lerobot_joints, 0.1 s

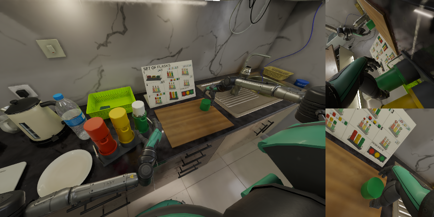R joints 74 75 -88 67 95 -36 -5, 532 -563 89, 0 0 -100, 100 -9 0, 82, tips 15 -2 125, 23 95 126, 6 94 125, -10 41 66, -21 39 59. L joints 51 19 -100 107 -43 -70 11, 436 -93 115, 97 21 -9, -21 98 0, 76, tips 15 -1 124, 21 -92 125, 4 -92 125, -13 -92 122, -27 -93 108. Torso joints 346. Base. Head -23 40. Camera 94 -33 550, 68 -30 -67, -39 -92 1
{"right_j1.pos": 73.8, "right_j2.pos": 75.1, "right_j3.pos": -88.4, "right_j4.pos": 67.5, "right_j5.pos": 94.8, "right_j6.pos": -36.5, "right_j7.pos": -4.7, "right_grip.pos": 85, "right_thumb_x.pos": 14.7, "right_thumb_y.pos": -2.1, "right_thumb_z.pos": 124.7, "right_index_x.pos": 23.5, "right_index_y.pos": 95.3, "right_index_z.pos": 125.8, "right_middle_x.pos": 6.2, "right_middle_y.pos": 94.2, "right_middle_z.pos": 125.3, "right_ring_x.pos": -9.8, "right_ring_y.pos": 40.7, "right_ring_z.pos": 65.6, "right_little_x.pos": -21.3, "right_little_y.pos": 38.9, "right_little_z.pos": 59.2, "left_j1.pos": 51.1, "left_j2.pos": 19.2, "left_j3.pos": -100.3, "left_j4.pos": 107.0, "left_j5.pos": -43.5, "left_j6.pos": -70.0, "left_j7.pos": 10.5, "left_grip.pos": 79, "left_thumb_x.pos": 15.0, "left_thumb_y.pos": -1.2, "left_thumb_z.pos": 124.3, "left_index_x.pos": 21.1, "left_index_y.pos": -92.3, "left_index_z.pos": 125.3, "left_middle_x.pos": 3.8, "left_middle_y.pos": -92.2, "left_middle_z.pos": 125.0, "left_ring_x.pos": -12.6, "left_ring_y.pos": -92.3, "left_ring_z.pos": 122.0, "left_little_x.pos": -27.3, "left_little_y.pos": -93.3, "left_little_z.pos": 107.5, "t1.pos": 345.6, "forward.pos": 0.0, "left.pos": 0.0, "turn_left.pos": 0.0, "pan.pos": -22.7, "tilt.pos": 40.0}

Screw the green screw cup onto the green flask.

{"right_j1.pos": 75.2, "right_j2.pos": 74.0, "right_j3.pos": -92.9, "right_j4.pos": 66.0, "right_j5.pos": 97.7, "right_j6.pos": -33.8, "right_j7.pos": -6.5, "right_grip.pos": 77, "right_thumb_x.pos": 15.2, "right_thumb_y.pos": 9.0, "right_thumb_z.pos": 125.2, "right_index_x.pos": 23.5, "right_index_y.pos": 90.7, "right_index_z.pos": 126.3, "right_middle_x.pos": 6.2, "right_middle_y.pos": 88.8, "right_middle_z.pos": 125.3, "right_ring_x.pos": -9.9, "right_ring_y.pos": 40.7, "right_ring_z.pos": 65.5, "right_little_x.pos": -21.1, "right_little_y.pos": 39.4, "right_little_z.pos": 58.7, "left_j1.pos": 51.0, "left_j2.pos": 19.2, "left_j3.pos": -100.3, "left_j4.pos": 107.0, "left_j5.pos": -43.5, "left_j6.pos": -70.0, "left_j7.pos": 10.5, "left_grip.pos": 79, "left_thumb_x.pos": 15.1, "left_thumb_y.pos": -1.3, "left_thumb_z.pos": 124.3, "left_index_x.pos": 21.1, "left_index_y.pos": -92.1, "left_index_z.pos": 125.3, "left_middle_x.pos": 3.8, "left_middle_y.pos": -92.6, "left_middle_z.pos": 125.0, "left_ring_x.pos": -12.6, "left_ring_y.pos": -92.1, "left_ring_z.pos": 122.0, "left_little_x.pos": -27.3, "left_little_y.pos": -93.1, "left_little_z.pos": 107.7, "t1.pos": 345.6, "forward.pos": 0.0, "left.pos": 0.1, "turn_left.pos": 0.0, "pan.pos": -22.7, "tilt.pos": 40.0}
